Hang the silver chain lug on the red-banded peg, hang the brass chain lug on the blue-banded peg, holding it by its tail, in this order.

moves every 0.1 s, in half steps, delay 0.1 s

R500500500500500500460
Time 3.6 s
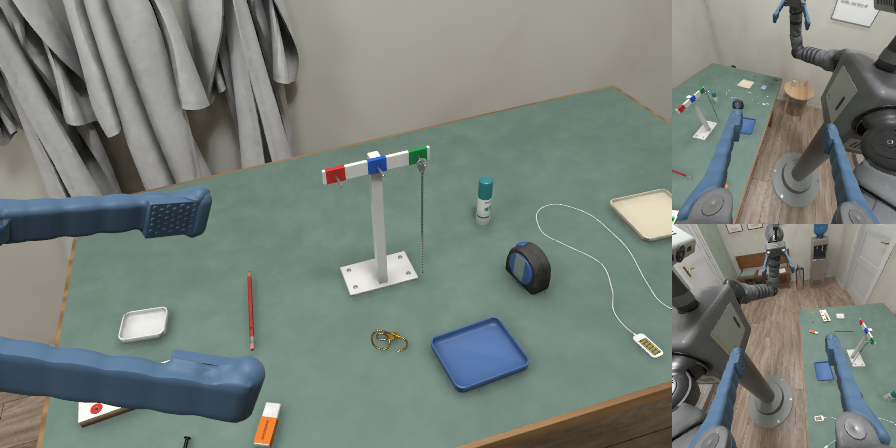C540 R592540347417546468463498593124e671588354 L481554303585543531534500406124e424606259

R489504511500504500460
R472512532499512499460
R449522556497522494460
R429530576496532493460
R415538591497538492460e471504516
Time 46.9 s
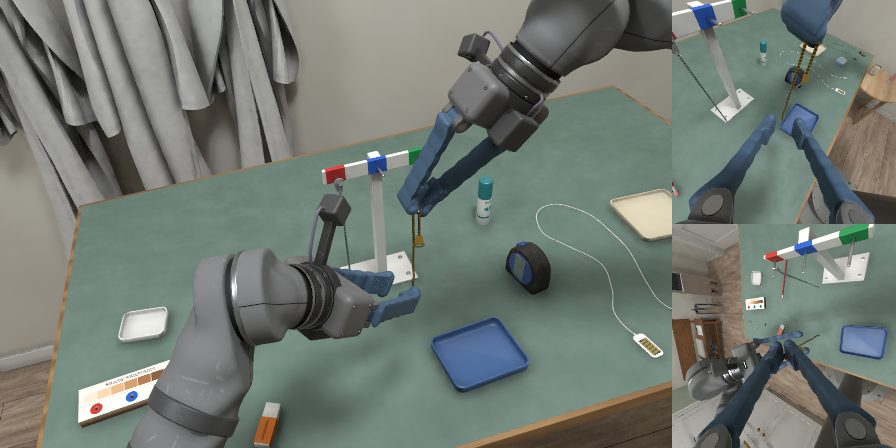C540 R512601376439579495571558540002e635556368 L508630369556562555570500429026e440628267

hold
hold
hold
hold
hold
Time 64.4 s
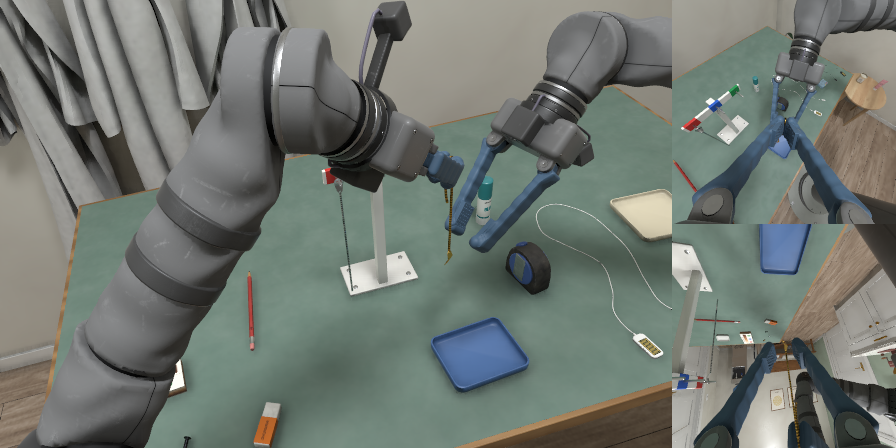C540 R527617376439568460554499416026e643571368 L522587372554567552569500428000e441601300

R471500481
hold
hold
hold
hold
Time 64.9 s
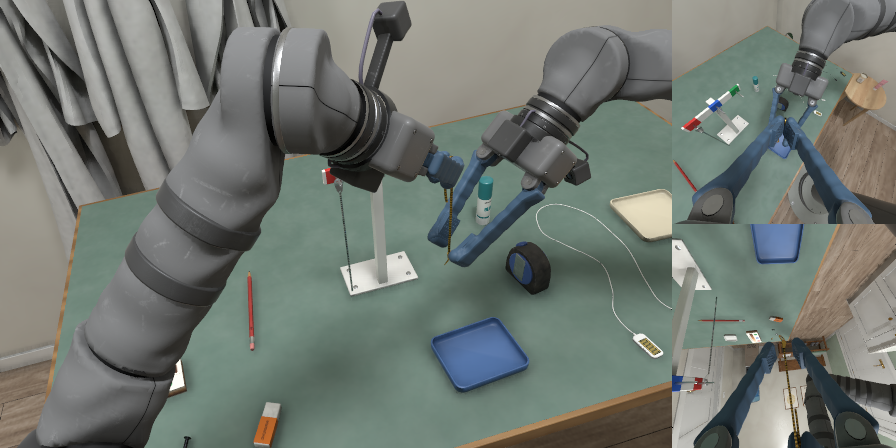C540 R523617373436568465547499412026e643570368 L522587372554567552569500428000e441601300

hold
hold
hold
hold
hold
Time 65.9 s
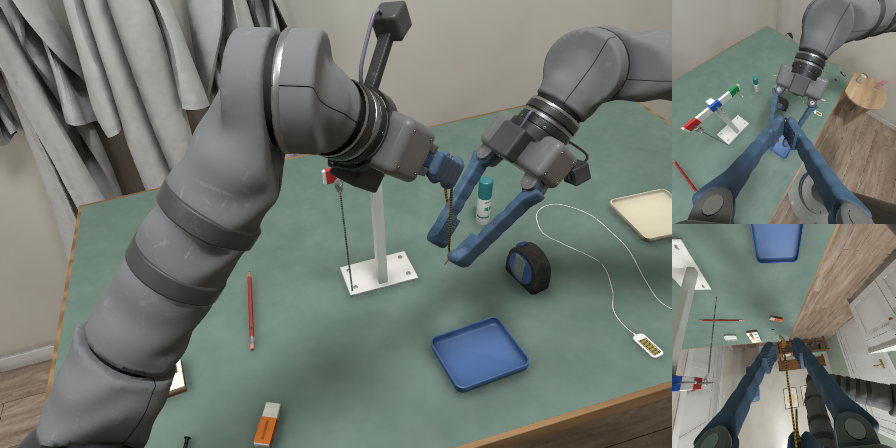C540 R523617373436568465547499412026e643570368 L522587372554567552569500428000e441601300

hold
hold
hold
R496500499501500501500
R494500497
R490500496
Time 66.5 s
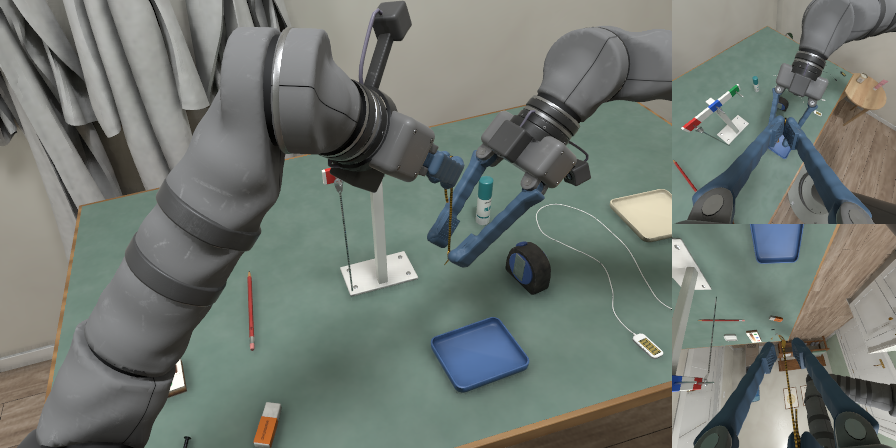C540 R523617373436568465547499412026e643570368 L522587372554567552569500428000e441601300

R490500496501500501500
hold
hold
R499502499
R499502499500500500474
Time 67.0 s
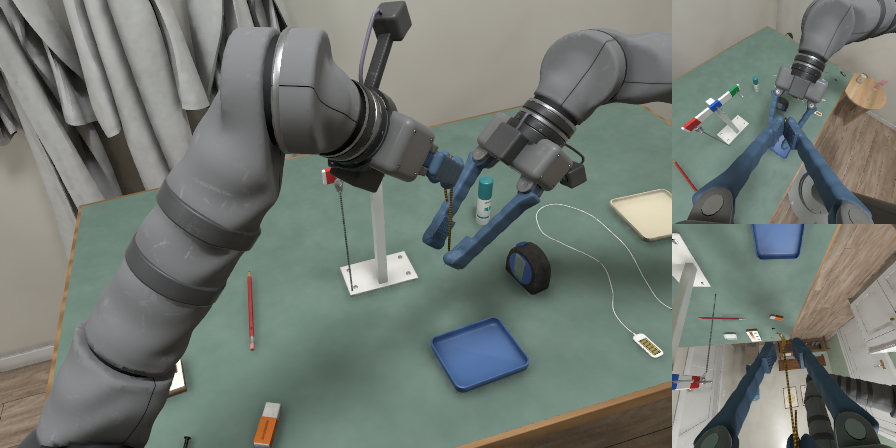C540 R521617372435568466547500412026e642570368 L522587372554567552569500428000e441601300

hold
R500500500
hold
hold
hold
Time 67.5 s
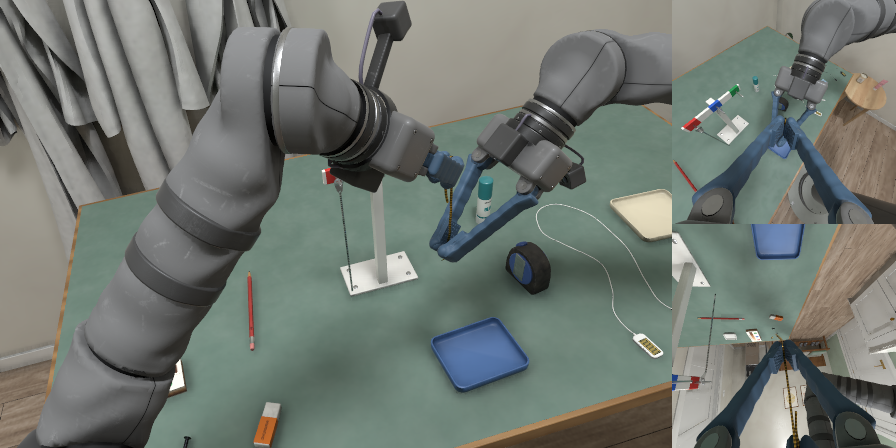C540 R521617372435568466547500412000e642570368 L522587372554567552569500428000e441601300

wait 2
L483506492e493508487
L464512482e481514468
L439524471e467524443
L424534463e459528421
L419548457e456534407
L420560459e459538399
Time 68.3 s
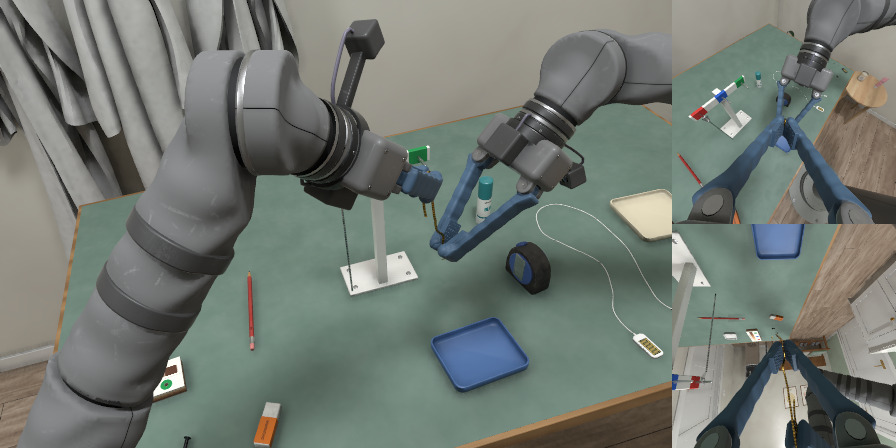C540 R521617372435568466547500412000e642570368 L513591368554567552570500428000e435605289

L430574463e469542397
L443586470e479544401
L460598478e490548412
L477606486e503550425
L496608496499498501500e513552443
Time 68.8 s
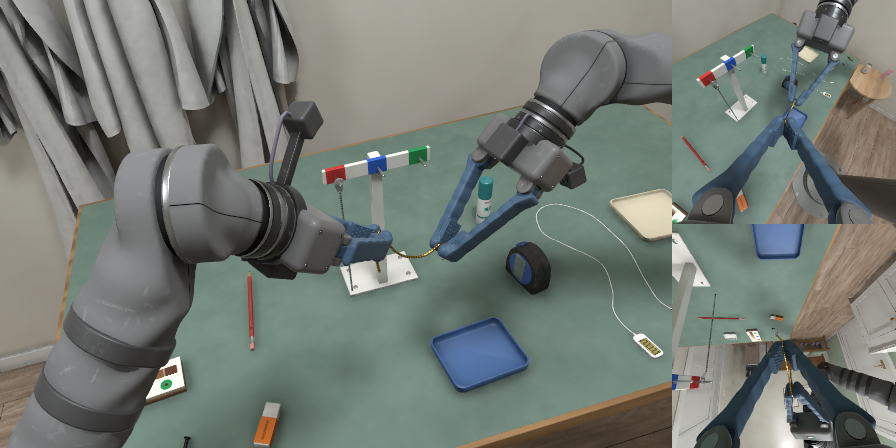C540 R521617372435568466547500412000e642570368 L502604362554567552569500428000e431613274

L511606505
L521594510
L523578511500500500514
L517550508
hold
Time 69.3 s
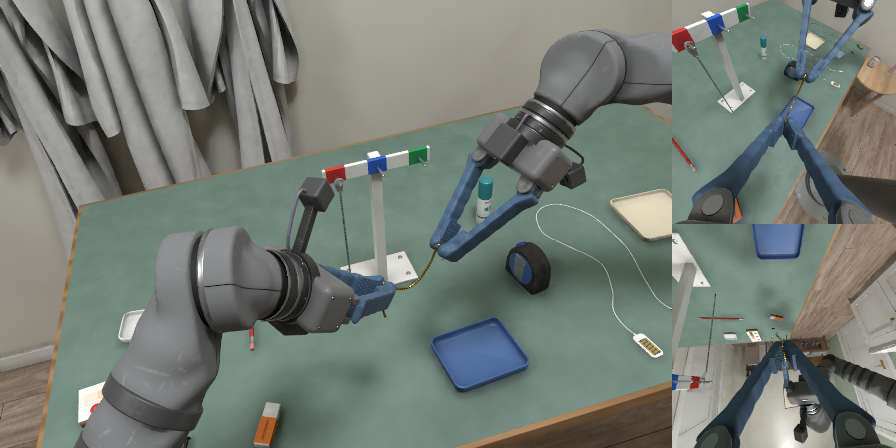C540 R521617372435568466547500412000e642570368 L503623362553567552570500428000e434622265

L506510503
hold
hold
hold
hold
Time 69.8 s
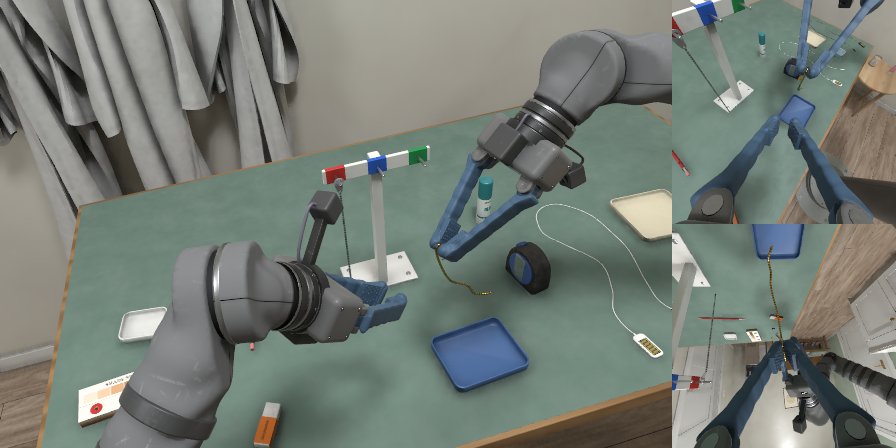C540 R521617372435568466547500412000e642570368 L505626363554567552570500428014e436624265

hold
hold
hold
hold
hold
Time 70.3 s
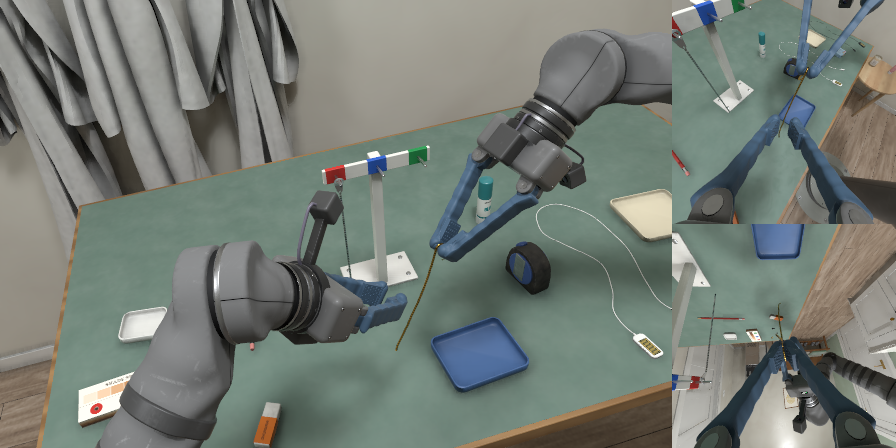C540 R521617372435568466547500412000e642570368 L505626363554567552570500428014e436624265

hold
hold
hold
hold
hold
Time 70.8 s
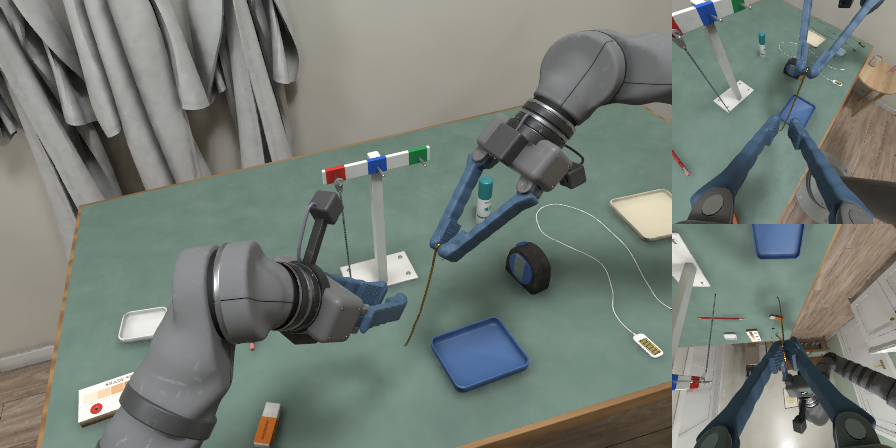C540 R521617372435568466547500412000e642570368 L505626363554567552570500428014e436624265

hold
hold
hold
hold
hold
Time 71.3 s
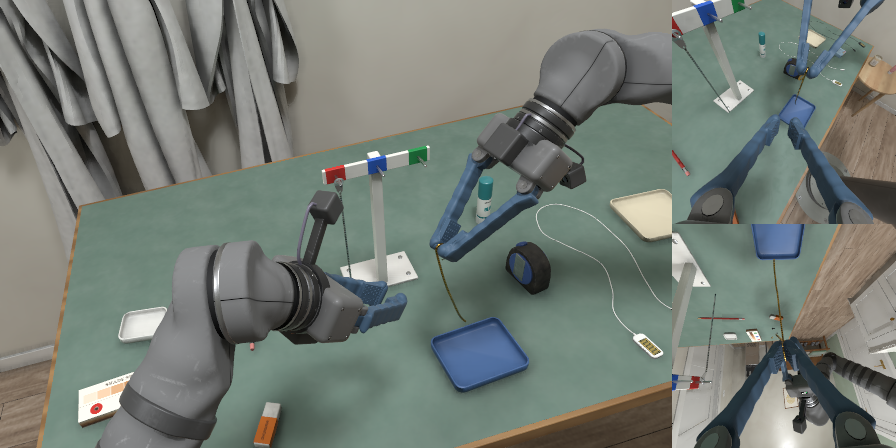C540 R521617372435568466547500412000e642570368 L505626363554567552570500428014e436624265

hold
hold
hold
hold
hold
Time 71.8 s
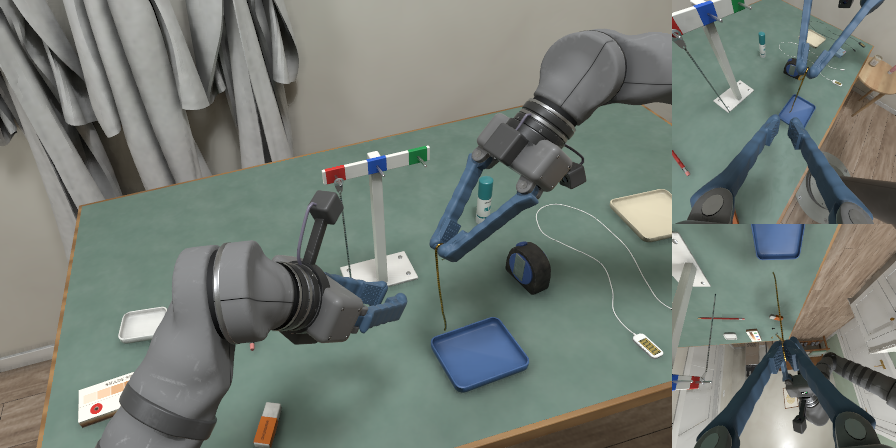C540 R521617372435568466547500412000e642570368 L505626363554567552570500428014e436624265

hold
hold
hold
hold
hold
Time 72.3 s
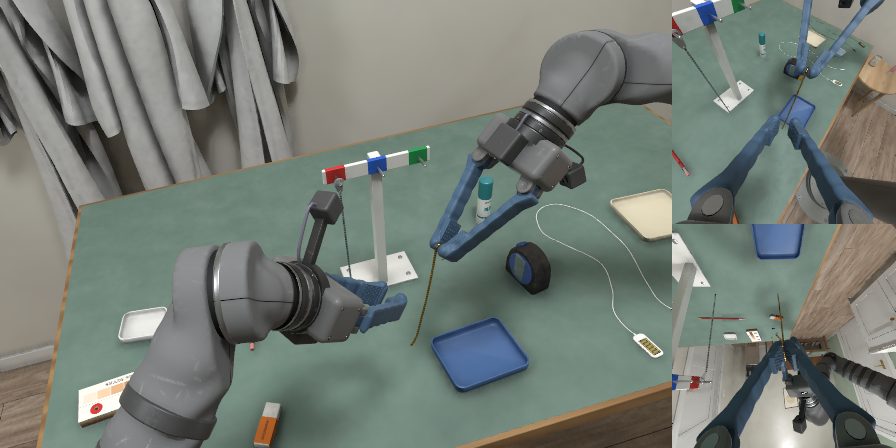C540 R521617372435568466547500412000e642570368 L505626363554567552570500428014e436624265

hold
hold
hold
hold
hold
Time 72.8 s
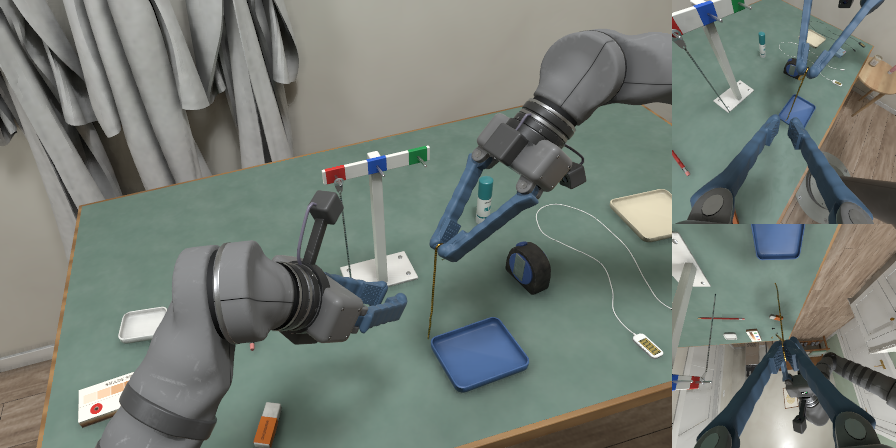C540 R521617372435568466547500412000e642570368 L505626363554567552570500428014e436624265

hold
hold
hold
hold
hold
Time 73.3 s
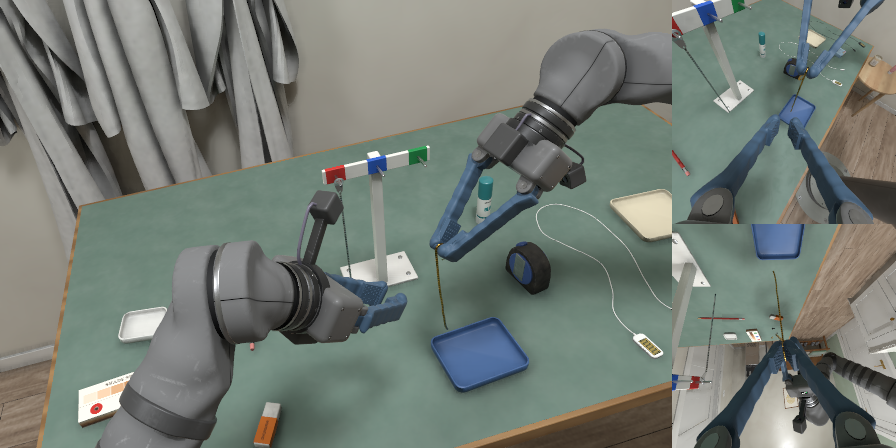C540 R521617372435568466547500412000e642570368 L505626363554567552570500428014e436624265

hold
hold
hold
hold
hold
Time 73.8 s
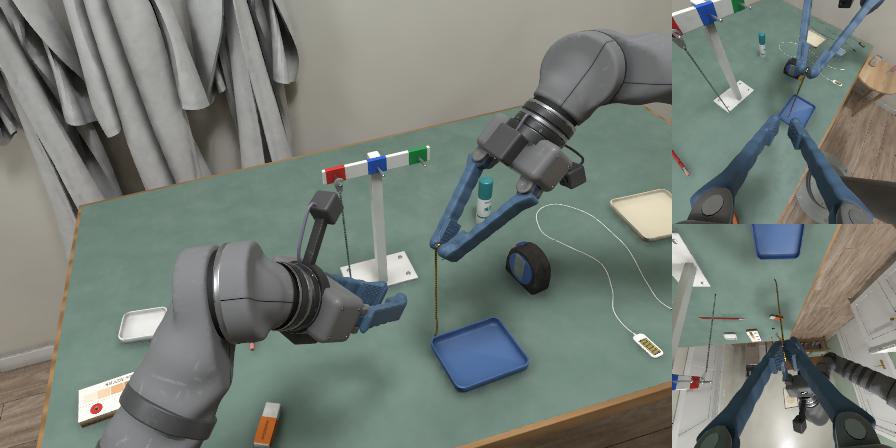C540 R521617372435568466547500412000e642570368 L505626363554567552570500428014e436624265

hold
R500500500507492504500 L493496502496494496500
R500500500517482508500 L486490503491488489500
R500500500533466518500 L477482503486480480500
R500500500547450526500 L472478506483476475500
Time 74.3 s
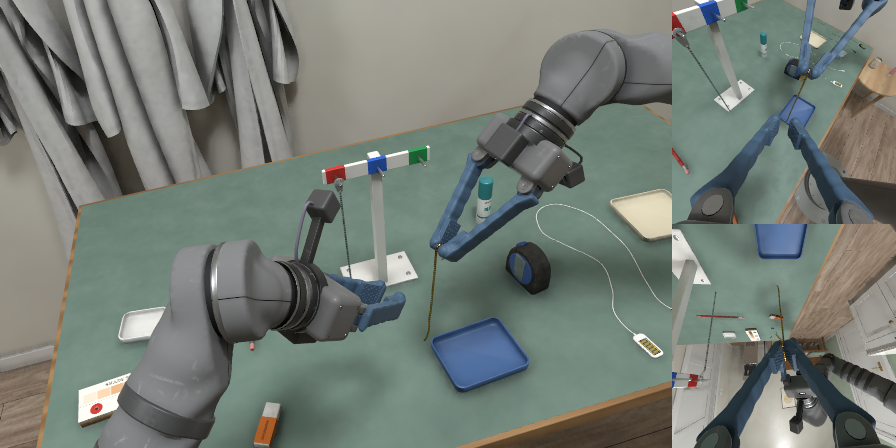C540 R521617372435568466552506415000e642570368 L504626363554566552572496431014e436624265

R500500500564432534500 L466474506481472471500
R500500500577418541500 L466474506480470469500
R500500500587410545500 L463472506478470468500
R500500500590406548500 L463472506478470468500e510512498
R500500500591404549500 L462470508478470468500
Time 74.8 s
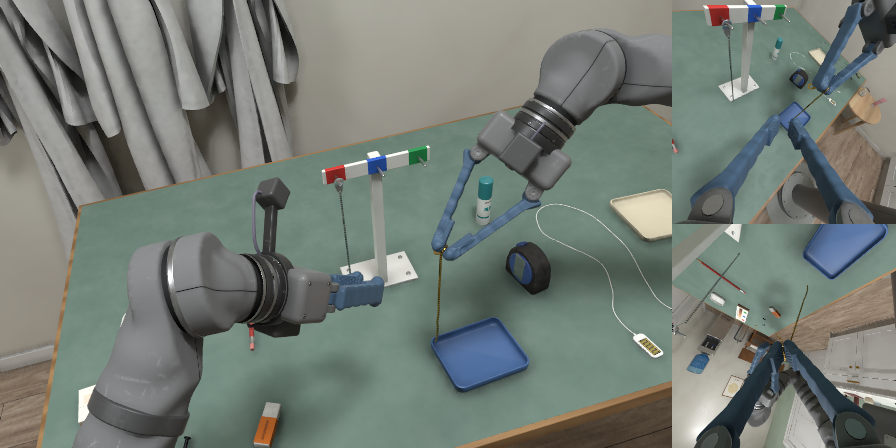C540 R521617372435568466576552461000e642573368 L497621364557562554580472447014e436625263

R500500500591402549500 L462470508478470468500
R500500500593402548500 L462470508478470468500
R500500500593404548500 L461472506478470468500
R500500500588408547500 L461472506478470468500
R500500500580414544500 L459472508478470468500
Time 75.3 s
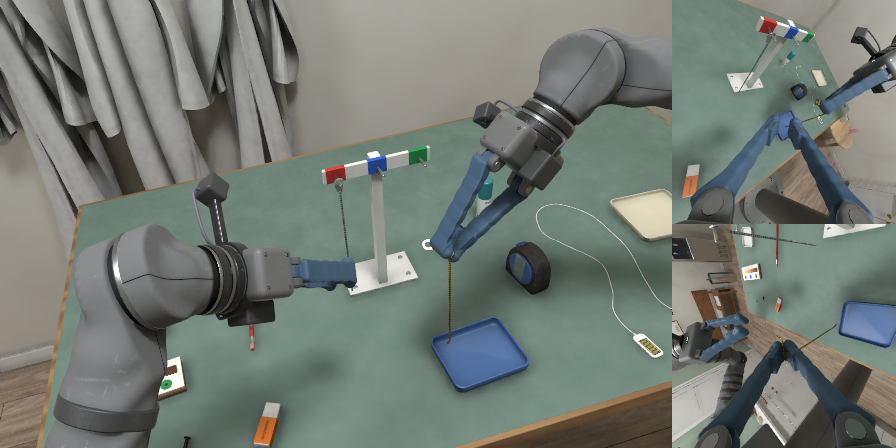C540 R521617372436568466551572547000e642576368 L490615366559558557580448470014e438627263

R500500500569428538500 L456472508478470468500
R499500501557442530500 L459472508478470471500
R497496509546464519500 L463476506481472473500
R492490520538482509500 L469480506484478479500
R486484531538496504500 L479486502490484485500
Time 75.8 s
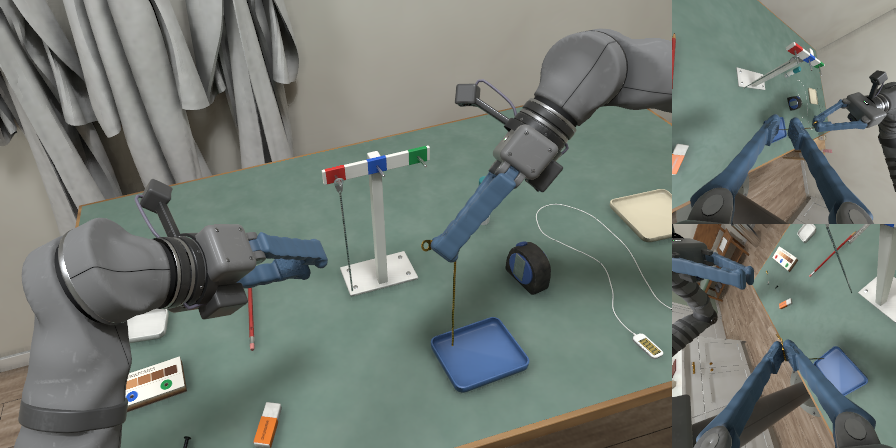C540 R521617372435568466510552585000e642578367 L482610367559554560572432491014e438627263

R484480540544504501500 L487492502
R482476547548506496500
R482476550549506492500
R482476553549506489500
R481480554548506485500
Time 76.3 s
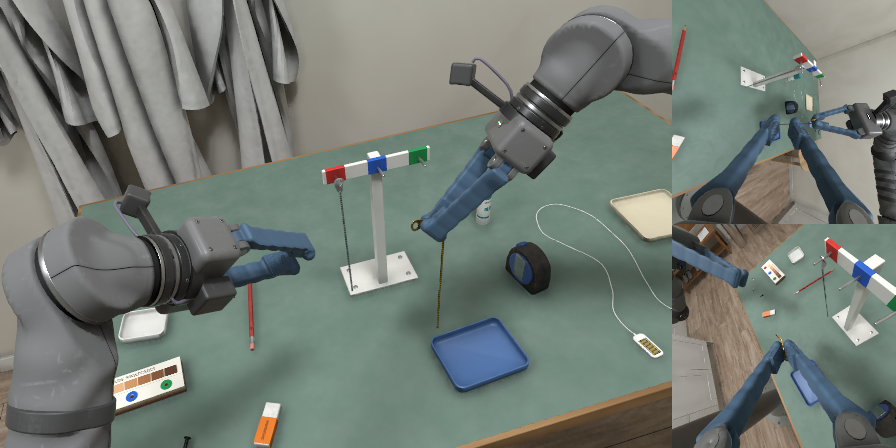C540 R518613380435575487510525596000e641570368 L480608367558553562568427499014e438627263

R484482554546504481500
R484488554545504474500
R485492555542502471500
R485494555539500468500
R487496557532500467500
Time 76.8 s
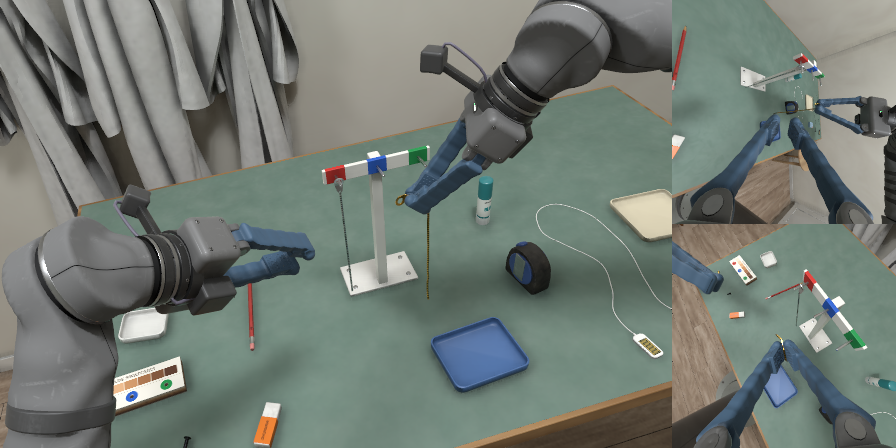C540 R514610391447584515513491599000e630555369 L480608367558553562568427499014e438627263

R488498555526500470500
R488500550
R491502541510500487500
R493502527
hold
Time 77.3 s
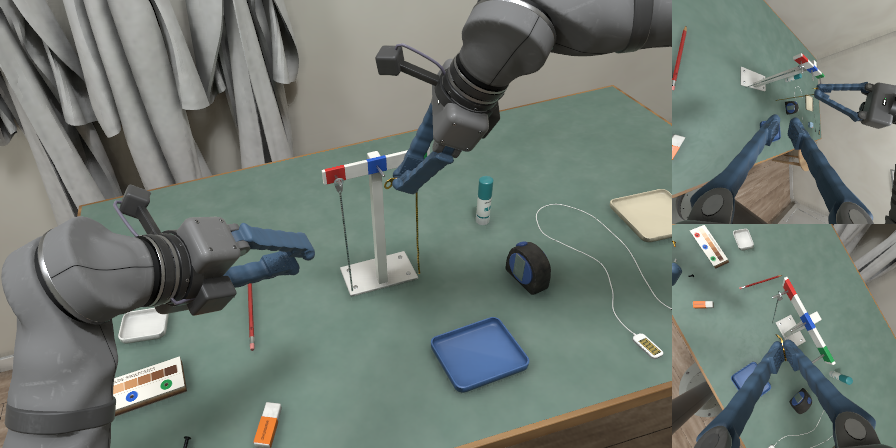C540 R512610400461588526510476597000e620549368 L480608367558553562568427499014e438627263

hold
hold
hold
hold
hold
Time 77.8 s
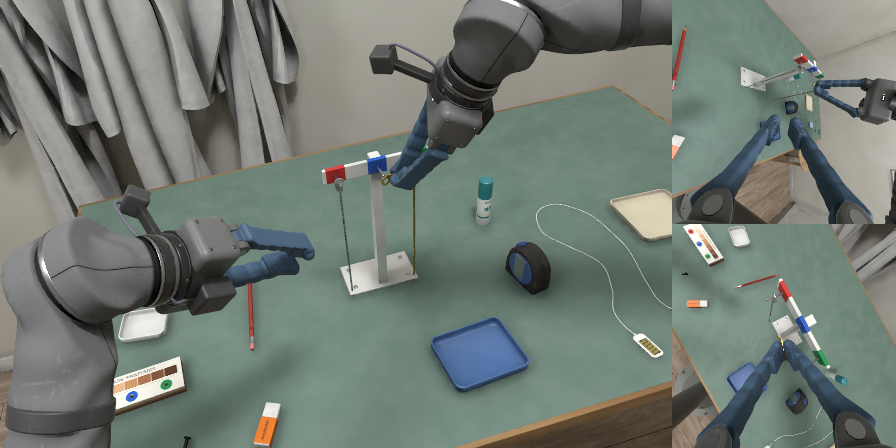C540 R512610402462588527510475596000e619549368 L480608367558553562568427499014e438627263

hold
hold
hold
hold
hold
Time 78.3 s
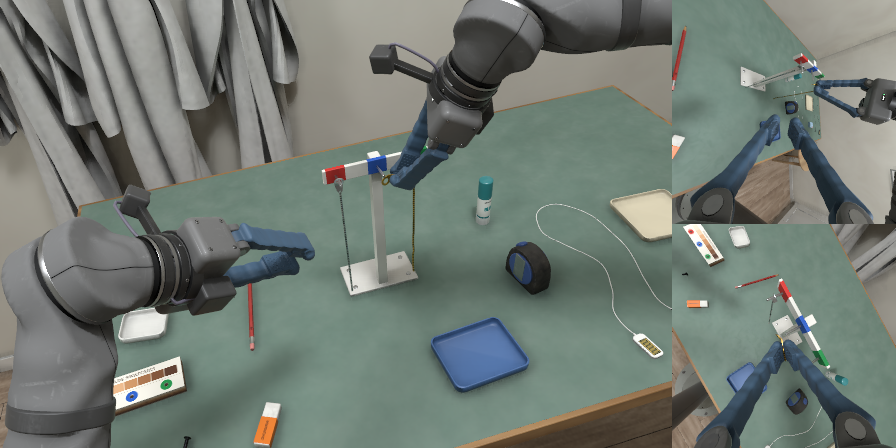C540 R512610402462588527510475596000e619549368 L480608367558553562568427499014e438627263

hold
hold
hold
hold
hold
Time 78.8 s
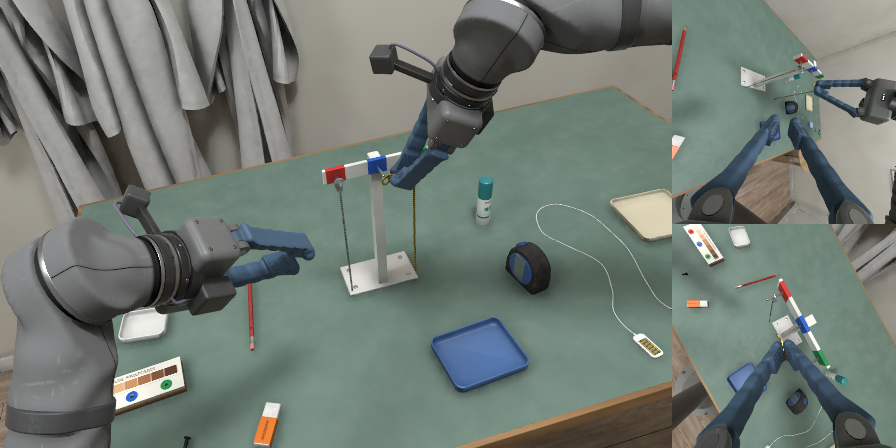C540 R512610402462588527510475596000e619549368 L480608367558553562568427499014e438627263

hold
hold
hold
hold
hold
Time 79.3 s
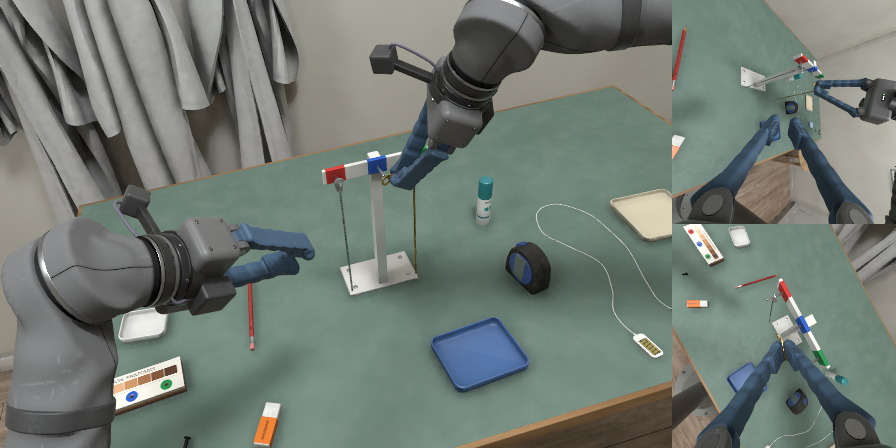C540 R512610402462588527510475596000e619549368 L480608367558553562568427499014e438627263

hold
hold
hold
hold
hold
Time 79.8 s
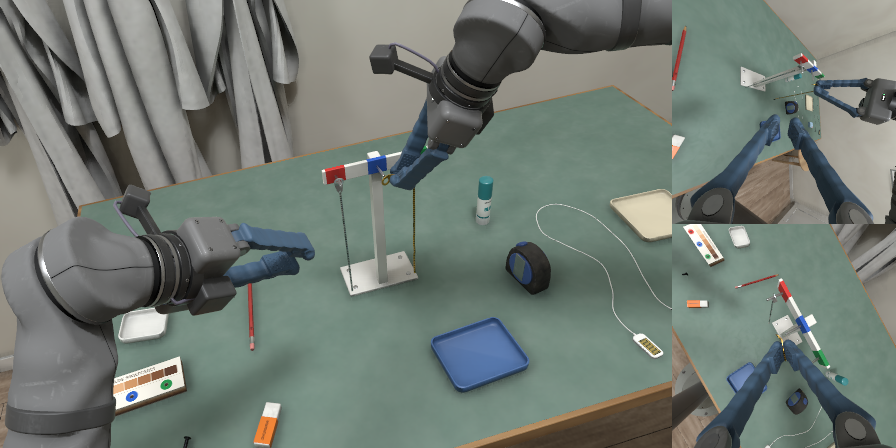C540 R512610402462588527510475596000e619549368 L480608367558553562568427499014e438627263

hold
hold
hold
hold
hold
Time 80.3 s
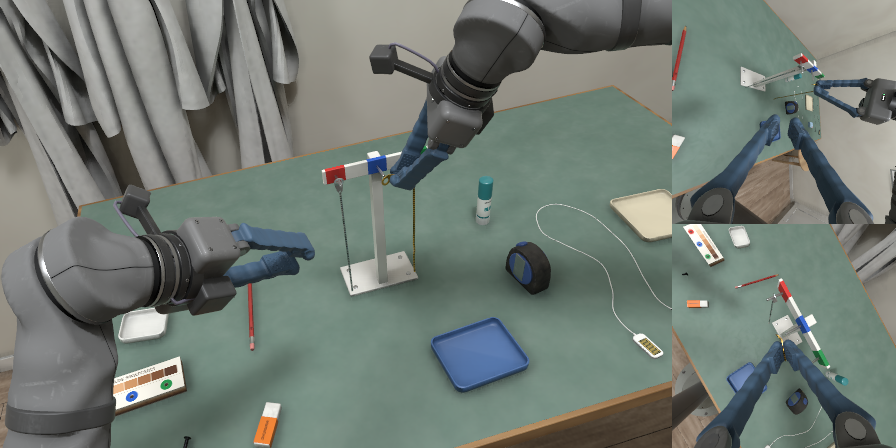C540 R512610402462588527510475596000e619549368 L480608367558553562568427499014e438627263

hold
hold
hold
R501500504
R500500508
R497502514
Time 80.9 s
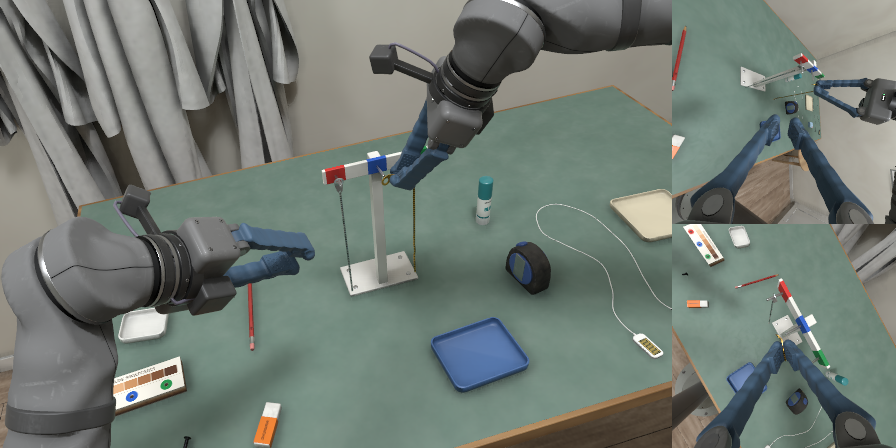C540 R512610402462588527510475596000e619549368 L480608367558553562568427499014e438627263

R496502518
R495502523
R495502523
R493502521
R495502517
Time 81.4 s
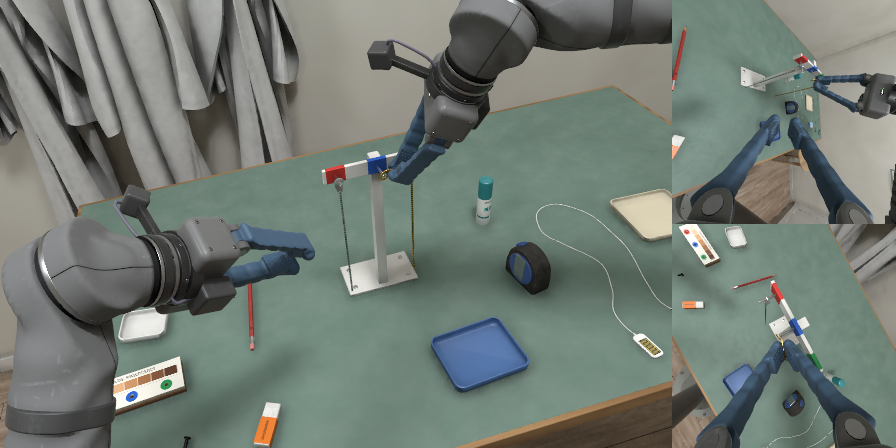C540 R511611405462588527510475596000e617550368 L480608367558553562568427499014e438627263

R496502513501500501500
hold
hold
hold
hold
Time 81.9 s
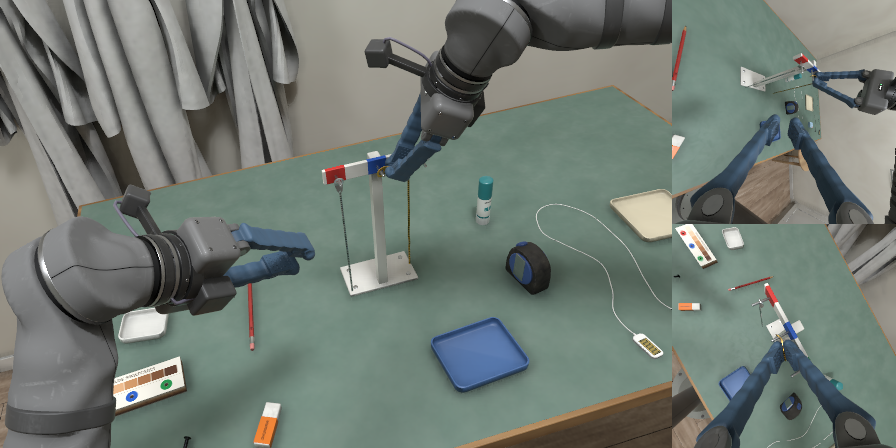C540 R510611408461588527510475596000e616551368 L480608367558553562568427499014e438627263

hold
hold
hold
hold
hold
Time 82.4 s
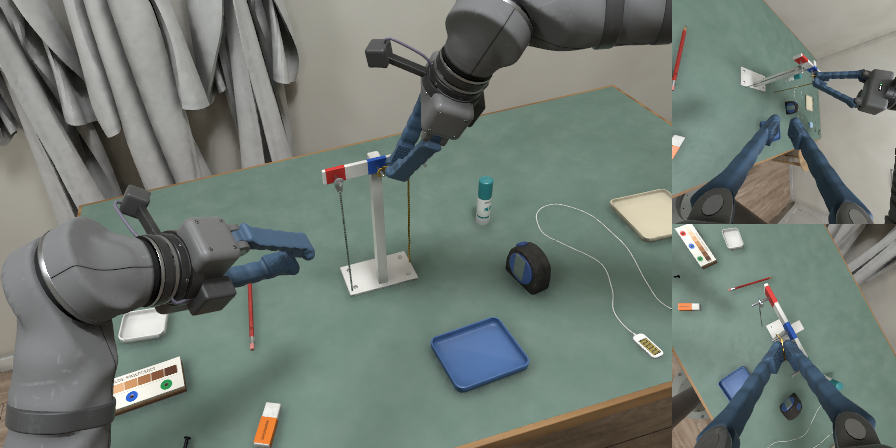C540 R510611408461588527510475596000e616551368 L480608367558553562568427499014e438627263

hold
hold
R500500500500500500510
R500500500500500500503
R501498499
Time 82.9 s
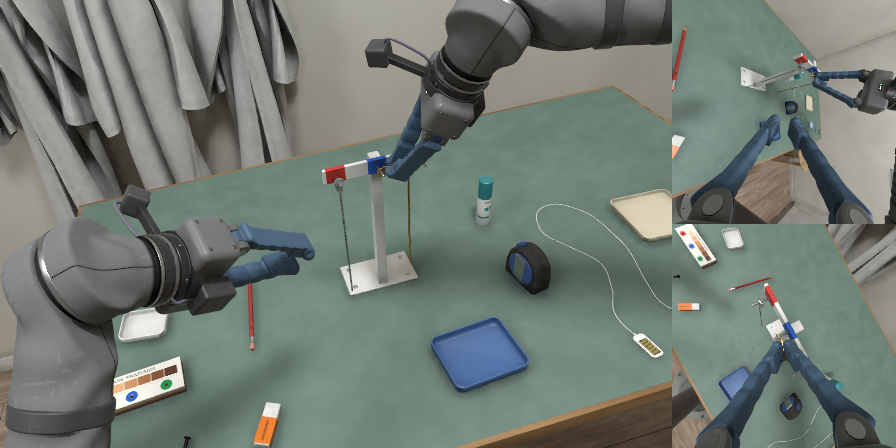C540 R510611408461588527510475596000e616551368 L480608367558553562568427499014e438627263

R506490497
R510478493
R518460490
R525448468
R536438443
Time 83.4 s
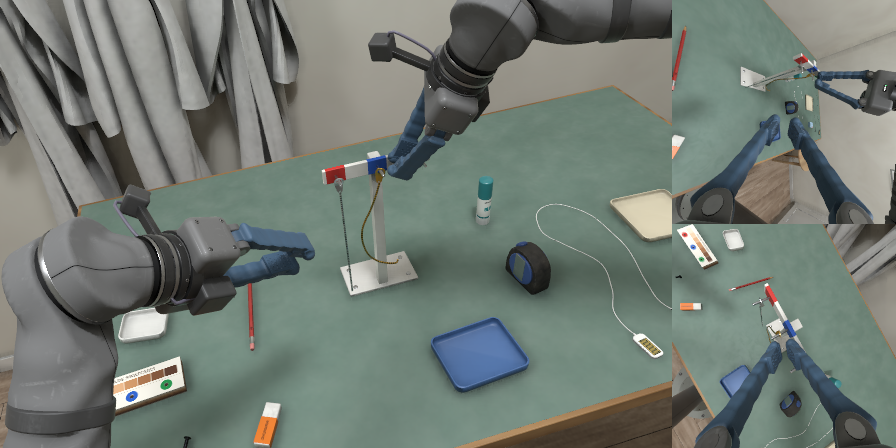C540 R512608406461588527510475596008e619548368 L480608367558553562568427499014e438627263

R543438424
R543446419
R537458427
R523474450
hold
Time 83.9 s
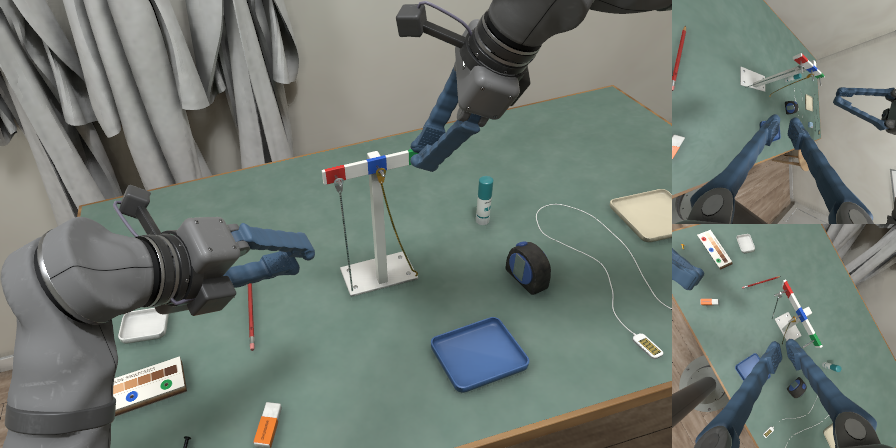C540 R519597393461588528510474596008e628540366 L480608367558553562568427499014e438628263

R505494489
hold
hold
R500500500
hold
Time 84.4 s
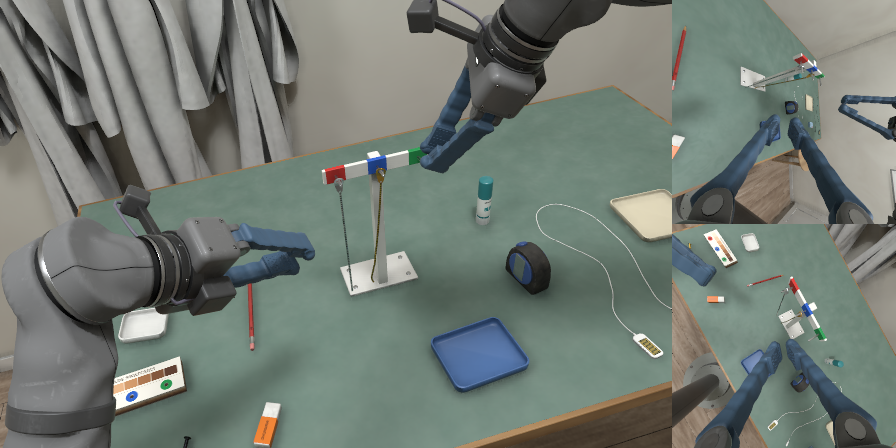C540 R521596391461588527510475596008e629540365 L480608367558553562568427499014e438627263

hold
hold
hold
hold
hold
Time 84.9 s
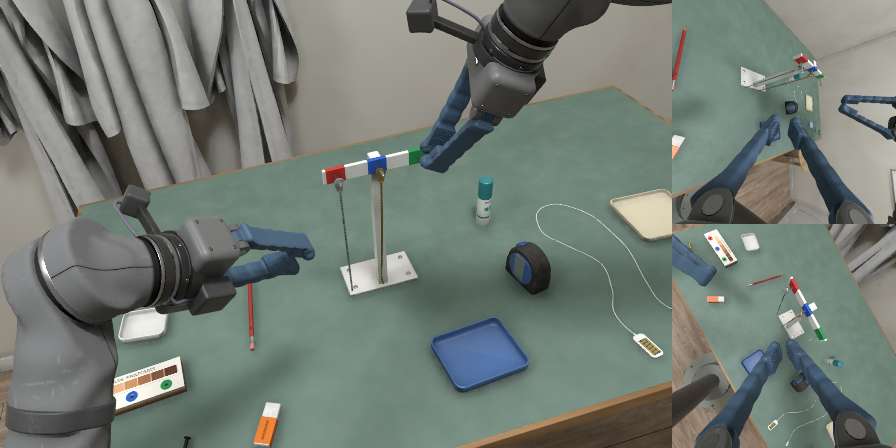C540 R520596391461588527510475596008e629540365 L480608367558553562568427499014e438627263

hold
hold
hold
hold
hold
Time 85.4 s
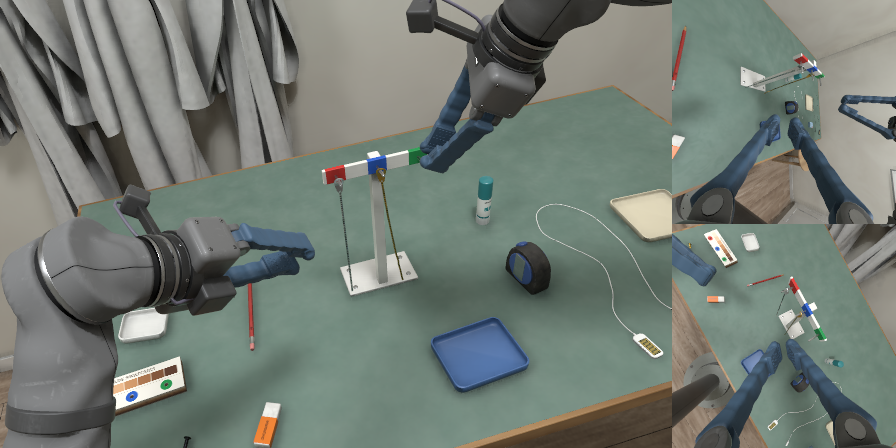C540 R520596391461588527510475596008e629540365 L480608367558553562568427499014e438627263

hold
hold
hold
hold
hold
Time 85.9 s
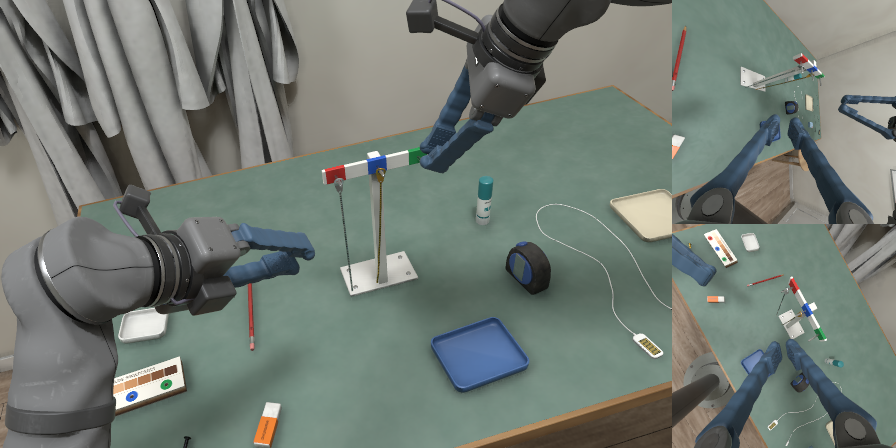C540 R520596391461588527510475596008e629540365 L480608367558553562568427499014e438627263

hold
hold
hold
hold
hold
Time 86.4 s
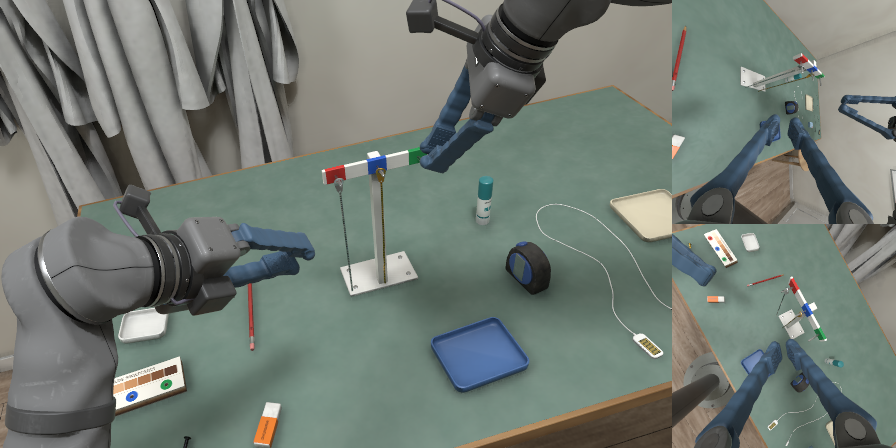C540 R520596391461588527510475596008e629540365 L480608367558553562568427499014e438627263

hold
hold
hold
hold
hold
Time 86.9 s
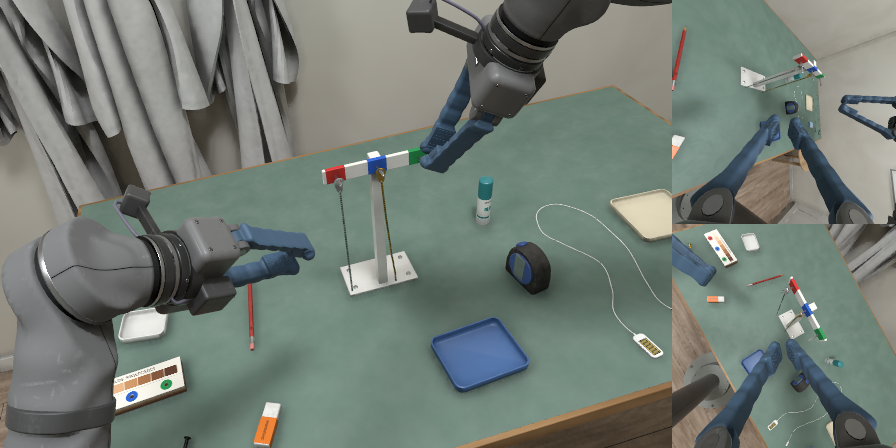C540 R520596391461588527510475596008e629540365 L480608367558553562568427499014e438627263

hold
hold
hold
hold
hold
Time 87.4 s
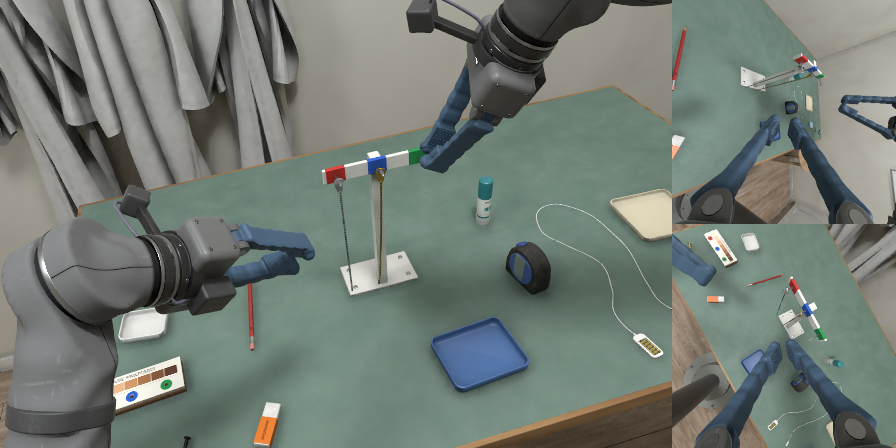C540 R520596391461588527510475596008e629540365 L480608367558553562568427499014e438627263

hold
hold
hold
hold
hold
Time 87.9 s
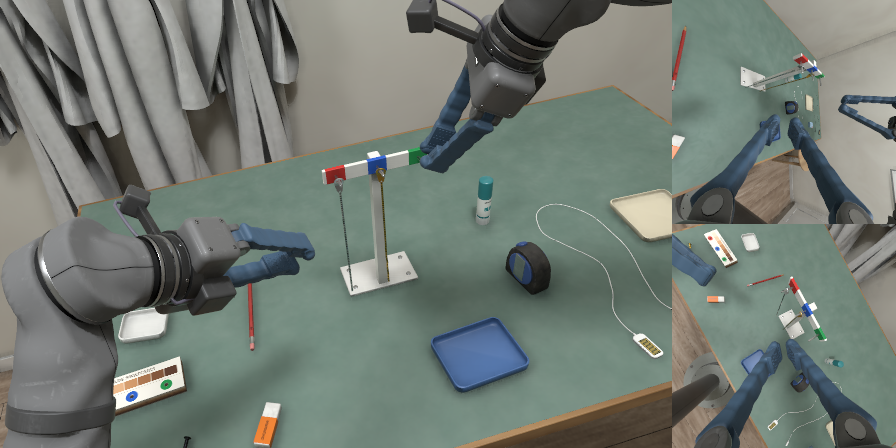C540 R520596391461588527510475596008e629540365 L480608367558553562568427499014e438627263

hold
hold
hold
hold
hold
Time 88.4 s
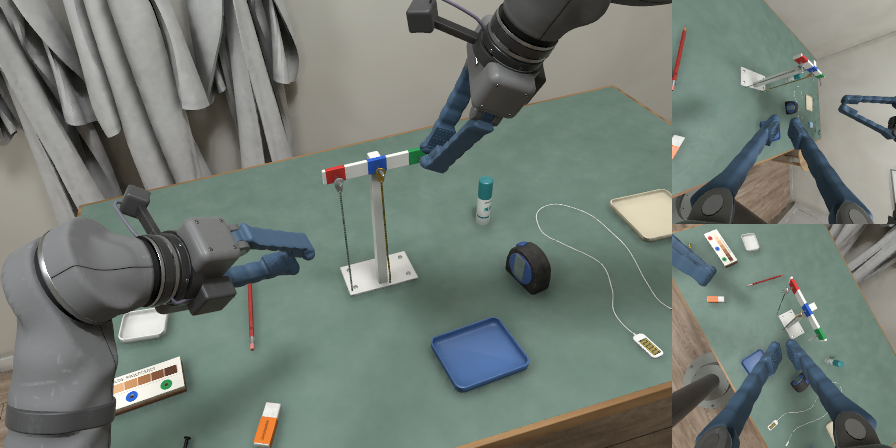C540 R520596391461588527510475596008e629540365 L480608367558553562568427499014e438627263

hold
hold
hold
hold
hold
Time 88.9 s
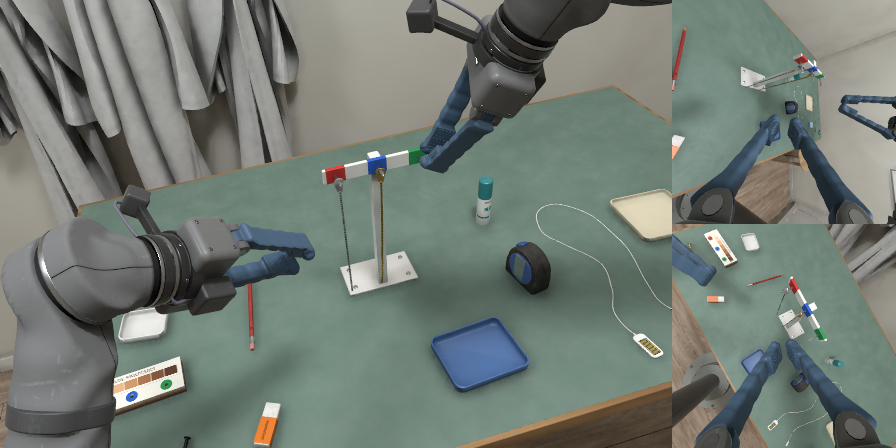C540 R520596391461588527510475596008e629540365 L480608367558553562568427499014e438627263

hold
hold
hold
hold
hold
